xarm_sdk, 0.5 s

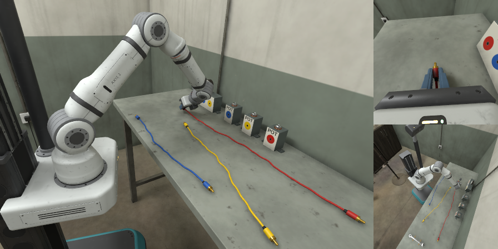R 515 387 37, -25 72 -65, 94 33 0, 14. Base. Camera 242 -630 494, 25 85 -47, 97 -26 5
arm.set_servo_cartesian([515.0, 387.2, 37.0, 179.8, -49.3, 109.3])
arm.set_gripper_position(108)
base.move(0.0, 0.0, 0.0)

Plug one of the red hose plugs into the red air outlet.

arm.set_servo_cartesian([524.2, 416.8, 65.3, 178.3, -41.8, 81.7])
arm.set_gripper_position(1)
base.move(0.3, 0.0, 0.0)
